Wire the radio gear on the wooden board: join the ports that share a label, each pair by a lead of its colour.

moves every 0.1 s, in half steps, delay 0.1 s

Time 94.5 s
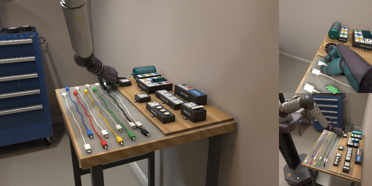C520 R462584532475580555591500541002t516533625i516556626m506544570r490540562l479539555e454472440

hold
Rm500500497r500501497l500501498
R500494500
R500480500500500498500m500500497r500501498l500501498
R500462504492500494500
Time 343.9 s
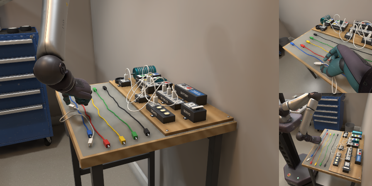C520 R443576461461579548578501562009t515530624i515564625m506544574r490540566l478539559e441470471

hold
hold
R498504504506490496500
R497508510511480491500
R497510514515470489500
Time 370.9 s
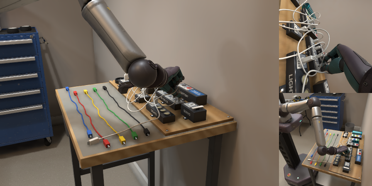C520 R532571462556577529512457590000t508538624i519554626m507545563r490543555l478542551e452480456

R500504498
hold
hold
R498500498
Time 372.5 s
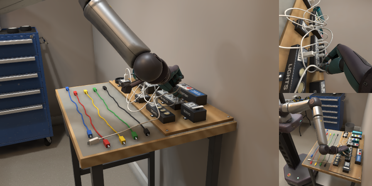C520 R532572462557578525498470596000t508536625i516553626m507545563r490543555l478542551e451482459

hold
hold
R498500498
R498502500
R498504500
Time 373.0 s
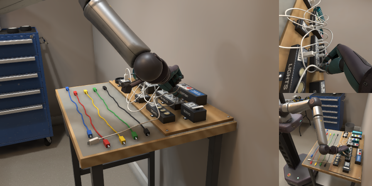C520 R532572462557578525498471596000t508536625i516553626m507545563r490543555l478542551e451482459

hold
Rt508519494i503484494
Rt508521493i503482493
Rt508523492i503480491
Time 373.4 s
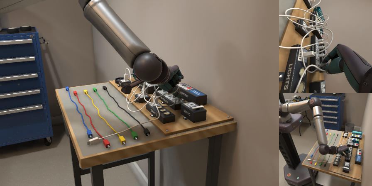C520 R532572462557578526498470596000t508536625i518552626m507545563r490543555l478542551e451482459

Rt509526491i501478490
Rt509527490i500476488
Rt511528490i503474487
R500500496t511526491i503475488
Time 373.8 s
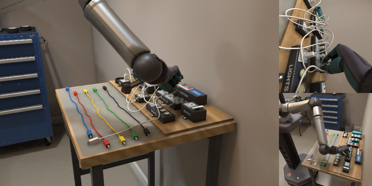C520 R532572462556578526498470595000t505539624i518552626m507545563r490543555l478542551e451482459

R500500496502502502500t511524492i503477490
R502500494504506502500t511522493i503479491
R502500494508508504500t511521493i503480491
R502500494508510504500t511520494i502481492
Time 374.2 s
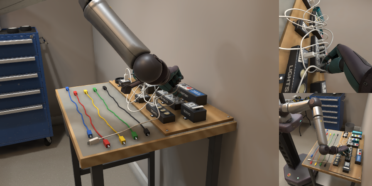C520 R532572462556579526499469595000t505539624i518553626m507545563r490543555l478542551e451482459

Rt511519494
hold
Rt511518495i501481493
Rt510517495
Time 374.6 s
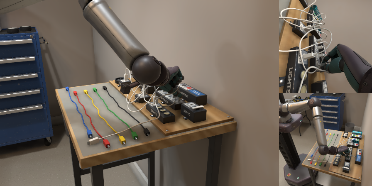C520 R532572462556578527503466594000t506540624i519553626m507545563r490543555l478542551e451482458

hold
Ri503483493
hold
R500500498500506500500
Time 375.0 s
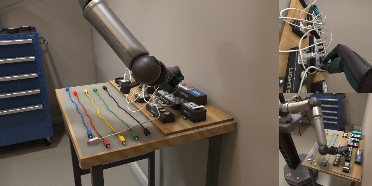C520 R532572462556578527503466594000t505537625i519550625m507545563r490543555l478542551e451482458

R500500498500514500500
R498500498500520500500
R498500498500520500500
R498502498
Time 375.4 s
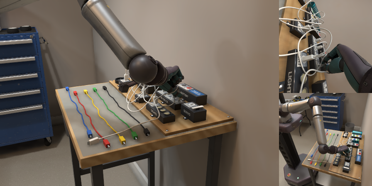C520 R532572462558578523510465593000t505538624i521549625m507545563r490543555l478542551e450480460

R500504496
R500504494
R500506494498500500500
hold
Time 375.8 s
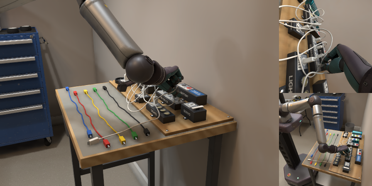C520 R532572462558578521513465593000t505538624i521549625m507545563r490543555l478542551e449479461

hold
R502504494
hold
hold
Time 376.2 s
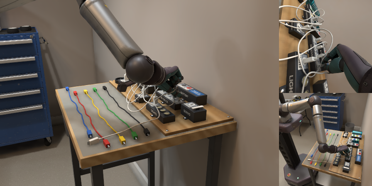C520 R532572462558579521513465593000t504539624i521548625m507545563r490543555l478542551e450479461

R502498494t511517496i498488495
R502492496t511515497i497490496
R502490496494490496500t511514497i498491496
R500490496488480495500t512515497r499500501
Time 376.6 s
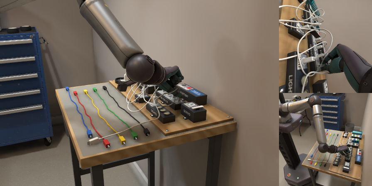C520 R532572462558579521513466593000t503536625i517550625m507545563r490543555l478542551e449479461

R500490496484472493500t512515497i502491497m500500501l501499501
R498494498482468493500t511514498i501493498m500499502r500499502l501499502
R498496498482468493500t511513498i501494498m500499503r500499503l501499502
R498498498482466493500m500499503l501499502
